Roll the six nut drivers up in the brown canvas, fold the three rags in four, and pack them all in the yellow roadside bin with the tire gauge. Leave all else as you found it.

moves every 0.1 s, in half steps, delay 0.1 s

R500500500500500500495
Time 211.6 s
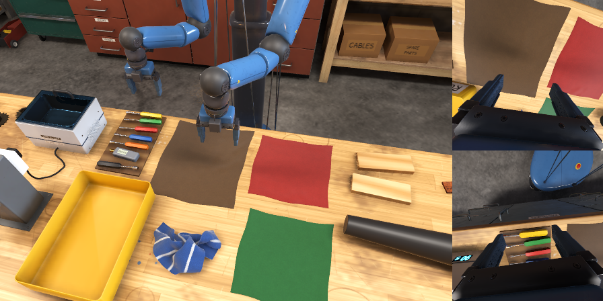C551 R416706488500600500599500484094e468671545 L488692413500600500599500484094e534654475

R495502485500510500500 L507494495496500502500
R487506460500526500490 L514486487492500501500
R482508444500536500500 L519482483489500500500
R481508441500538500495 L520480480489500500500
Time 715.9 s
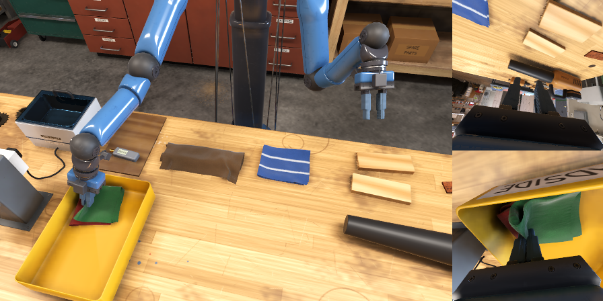C551 R382722376473594479595521475006e429658462 L602674414501571429600500502030e580699494

R493506503
R493506503
R495508502
R496504500
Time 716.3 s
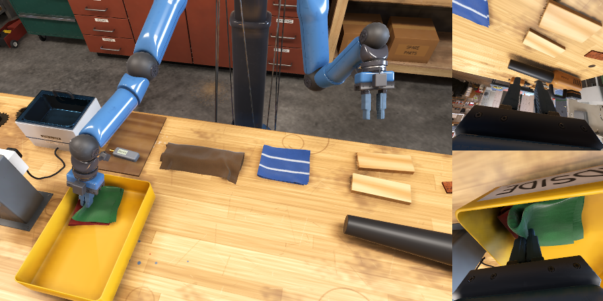C551 R381724377473594479595522475006e428657462 L602674414501571429600500502030e580699494

hold
hold
R501500502
hold
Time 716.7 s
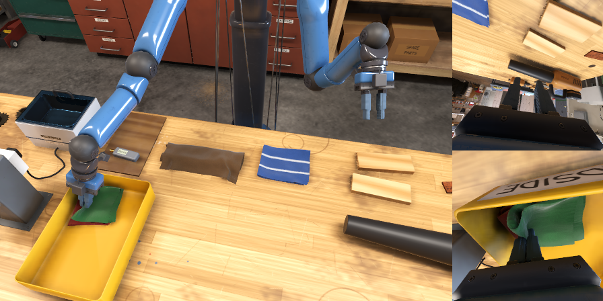C551 R380724377473594479594522475006e427656462 L602674414501571429600500502030e580699494

hold
R500500500500500500503
hold
R500498500500500500511
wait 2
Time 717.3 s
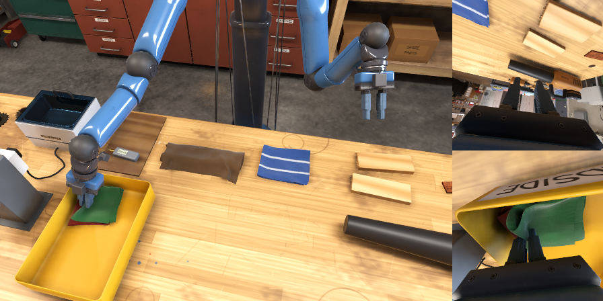C551 R380724377473594479595522475017e427656462 L602674414501571429600500502030e580699494

hold
R500500500500500500509
hold
R500498500
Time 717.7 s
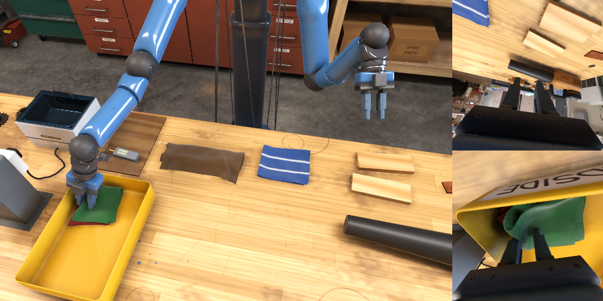C551 R380724377473594479595522475026e427656462 L602674414501571429600500502030e580699494

hold
R501498502
R501488502499500498500
R503478501
R502476499499500498500
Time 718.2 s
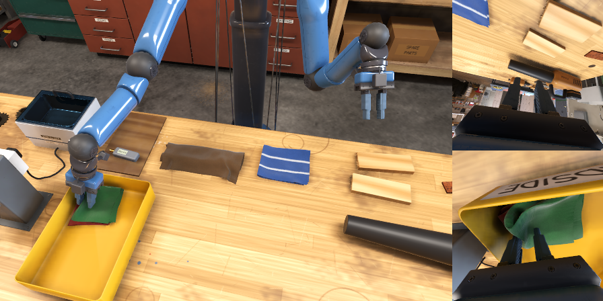C551 R381721377474594478595521475026e428658463 L602674414501571429600500502030e580699494

R504476498498500496500
R504474498
R504474500498500496503
R512466501499500494500
